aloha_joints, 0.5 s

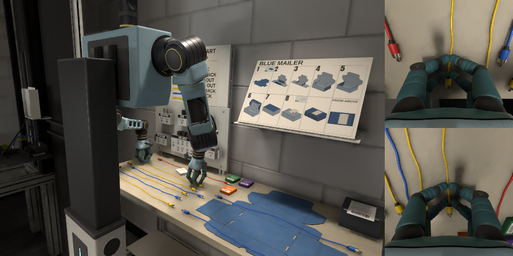R joints 18 2 -47 65 19 -74 43, 400 -14 15, 1 10 -100, 100 -5 0, 0, tips 19 -9 130, 19 7 129, -19 10 129, -19 -8 129. L joints 10 16 15 62 19 -79 -23, 415 410 15, 1 -9 -100, -100 2 -1, 0, tips 19 8 129, 19 -5 128, -19 -10 129, -19 7 129. Torso joints 933. Base. Camera -441 -709 520, 74 64 -21, 66 -75 2
[0.182, 0.287, 0.257, 1.083, 0.324, -1.371, -0.401, 0.00, 0.019, 0.008, 0.129, 0.019, -0.005, 0.128, -0.019, -0.010, 0.129, -0.019, 0.007, 0.129, 0.321, 0.029, -0.814, 1.142, 0.325, -1.284, 0.759, 0.00, 0.019, -0.009, 0.130, 0.019, 0.007, 0.129, -0.019, 0.010, 0.129, -0.019, -0.008, 0.129, 0.933, 0.000, 0.000, 0.000]

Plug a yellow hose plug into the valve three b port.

[0.190, 0.288, 0.256, 1.064, 0.327, -1.370, -0.405, 0.00, 0.019, 0.005, 0.131, 0.019, -0.004, 0.131, -0.019, -0.014, 0.131, -0.019, 0.012, 0.131, 0.323, 0.024, -0.812, 1.127, 0.332, -1.276, 0.753, 0.00, 0.019, -0.004, 0.131, 0.019, 0.005, 0.131, -0.019, 0.013, 0.131, -0.019, -0.013, 0.131, 0.932, 0.000, 0.000, 0.000]
